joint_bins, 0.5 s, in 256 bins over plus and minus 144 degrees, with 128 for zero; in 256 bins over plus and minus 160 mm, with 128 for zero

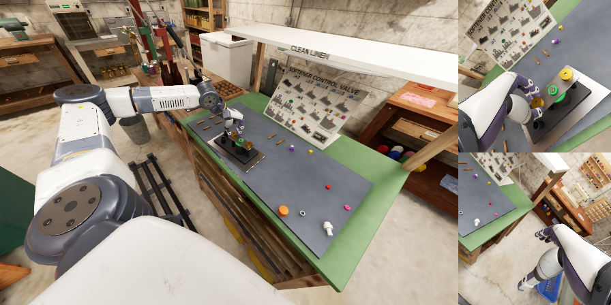R joints 72 111 -23 140 -68 86 -142, 289 -345 1195, 0 0 -100, 100 0 0, 96, tips 15 -12 123, 21 106 124, 4 106 125, -13 107 122, -28 104 102. L joints 93 75 -100 106 82 -48 12, 550 351 963, -1 0 -100, -93 37 1, 17, tips 15 -30 124, 25 -61 125, 7 -61 124, -10 -41 57, -21 -40 52. Torso joints 692. Base. Head 37 47. Camera 114 48 1404, 54 41 -73, 60 -80 0

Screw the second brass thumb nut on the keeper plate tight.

128 128 129 128 128 129 128 255 128 128 128 128 128 128 128 128 128 128 128 128 128 128 128 121 121 137 110 158 110 69 5 128 128 128 128 128 128 128 128 128 127 127 127 128 127 127 126 128 128 128 128 128
